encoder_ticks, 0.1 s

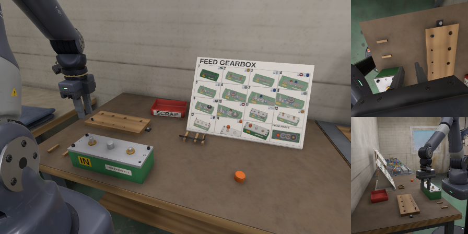R joints -25 28 101 0 50 108, 412 166 110, 0 0 -100, 99 13 0, 30. Torso joints 542. Base. Camera -19 -273 394, 85 24 -48, 28 -96 2
1762,2372,3199,2049,2618,3275,30,542,0,0,2048

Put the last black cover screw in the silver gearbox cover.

1755,2407,3150,2049,2632,3089,30,542,0,0,2048
